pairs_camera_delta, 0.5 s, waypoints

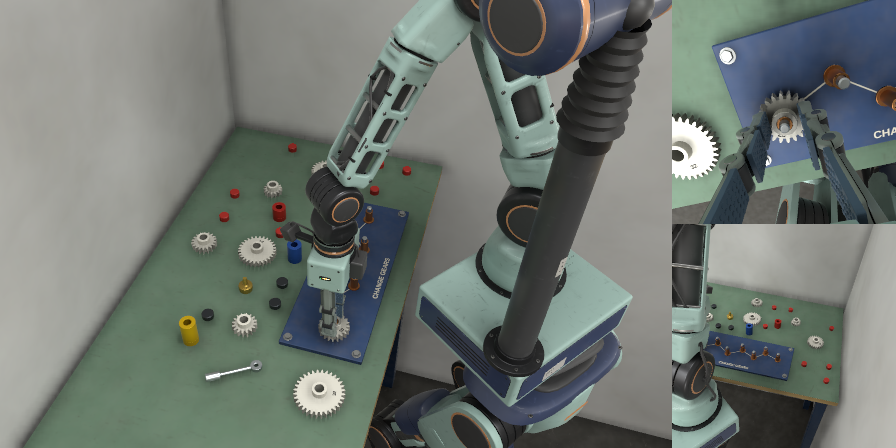R -6 160 1186, -1 72 70, 27 -67 69, 31. Camera 992, 2 -71 -70

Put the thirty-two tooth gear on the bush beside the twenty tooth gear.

position x=-7 y=-2 z=-50 grip=+9
